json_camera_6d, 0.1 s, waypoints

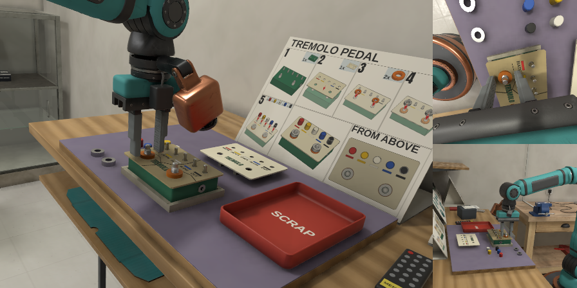R -118 4 642, -11 93 34, 76 -14 63, 35. Camera 312, 11 -93 -34
{"arm": {"position": [-0.118, 0.004, 0.642], "rotation": [-0.636, -0.331, 0.697, 0.764, -0.141, 0.630], "gripper": 0.035}}

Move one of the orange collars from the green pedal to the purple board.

{"arm": {"position": [-0.119, 0.009, 0.644], "rotation": [-0.636, -0.331, 0.697, 0.764, -0.141, 0.630], "gripper": 0.035}}
